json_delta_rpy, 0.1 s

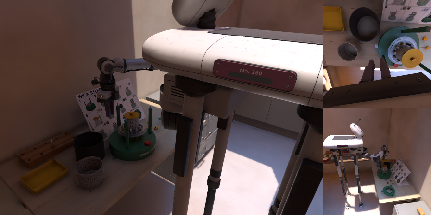R 601 3 263, 1 0 -100, 28 -96 0, 17. Base. Camera -98 585 725, 52 -74 -44, -81 -59 3

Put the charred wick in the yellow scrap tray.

{"arm": {"position": {"x": 9.2, "y": -23.9, "z": 5.5}, "rotation": {"roll": -0.2, "pitch": 0.1, "yaw": 3.0}}}
